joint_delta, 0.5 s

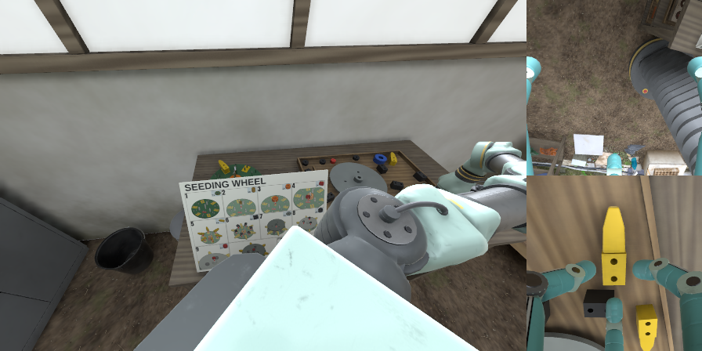R joints 95 130 -115 48 -102 86 -19, -176 -780 882, 0 0 -100, 0 100 0, 42, tips 0 -29 146, 25 14 147, -25 15 147. L joints 118 35 -94 89 -113 128 -79, 496 189 1209, 0 0 -100, 0 -100 0, 142, tips 0 82 147, 71 -41 147, -71 -41 147. Torso joints 405. Base. Head -50 46. Camera 74 -64 1441, 45 -53 -72, -77 -64 0

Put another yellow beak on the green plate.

R534493471477499486496499t500500500i500501500m500500500 B500500500
